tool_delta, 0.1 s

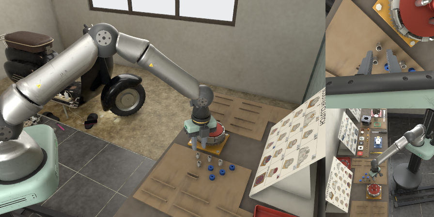R 120 657 715, 0 100 0, 95 0 30, 28. Base. Camera 1506, -2 56 83, 100 3 0

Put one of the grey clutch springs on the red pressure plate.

R500500508500500503500 B500500500
